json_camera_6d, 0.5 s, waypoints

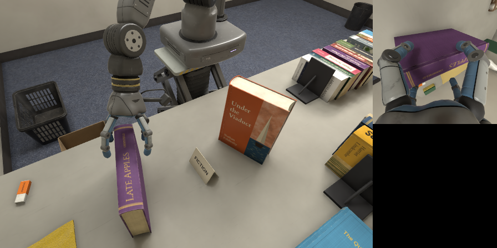R -138 47 525, -6 95 32, -51 24 -82, 103, tips 0 -58 123, 58 0 123, 0 58 123, -58 0 123. Camera 579, 2 -66 -75
{"arm": {"position": [-0.138, 0.047, 0.525], "rotation": [0.856, 0.211, -0.472, -0.514, 0.245, -0.822], "gripper": 0.103, "thumb": [0.000, -0.058, 0.123], "index": [0.058, 0.000, 0.123], "middle": [0.000, 0.058, 0.123], "ring": [-0.058, 0.000, 0.123]}}

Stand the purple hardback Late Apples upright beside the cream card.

{"arm": {"position": [-0.132, 0.094, 0.512], "rotation": [0.848, 0.384, -0.364, -0.507, 0.390, -0.769], "gripper": 0.103, "thumb": [0.000, -0.058, 0.123], "index": [0.057, 0.000, 0.123], "middle": [0.000, 0.058, 0.123], "ring": [-0.058, 0.000, 0.124]}}
